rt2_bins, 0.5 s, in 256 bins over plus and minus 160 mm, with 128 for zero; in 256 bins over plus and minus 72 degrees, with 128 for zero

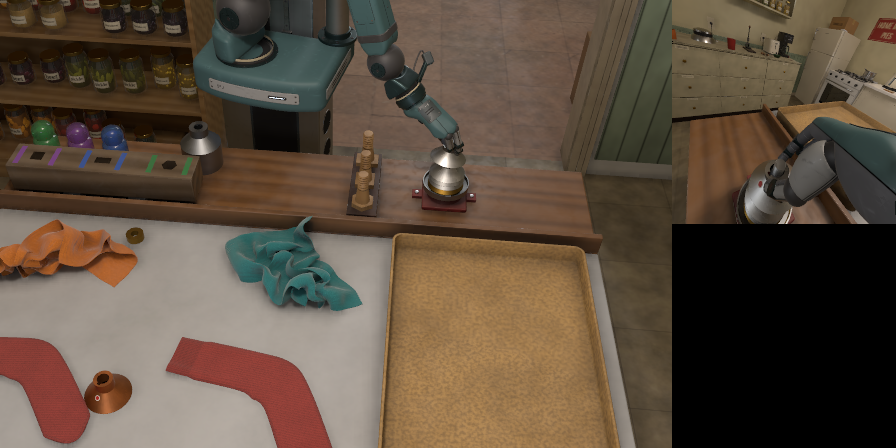R 116 482 150, -33 27 -91, 64 77 0, 17, tips 16 23 124, 16 66 125, 7 45 63. Base. Camera 1409 628 1163, -68 -21 -70, -30 95 0

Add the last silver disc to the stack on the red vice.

0 128 129 120 128 128 128 248 128 128 128 128 128 128 128 128 128 128 128 128
